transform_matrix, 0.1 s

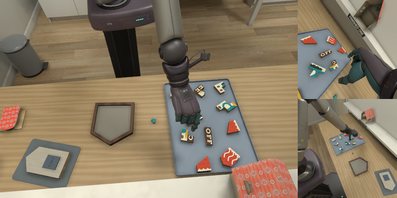R 553 170 142, 0 -5 -100, 97 22 -1, 56, tips 15 -2 125, 15 95 125, 6 44 74, -10 40 66, -22 39 60. Base. Camera 856 9 750, -55 7 -83, 19 98 -4
matrix: -0.225 0.974 0.000 0.553 0.973 0.224 -0.054 0.170 -0.052 -0.013 -0.999 0.142; gripper: 0.056; thumb: 0.015 -0.002 0.125; index: 0.015 0.095 0.125; middle: 0.006 0.044 0.074; ring: -0.010 0.040 0.066; little: -0.022 0.039 0.060
base: 0.000 0.000 0.000

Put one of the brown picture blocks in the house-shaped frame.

matrix: 0.056 0.995 0.079 0.573 0.938 -0.080 0.339 0.217 0.343 0.055 -0.938 0.113; little: -0.021 0.039 0.059
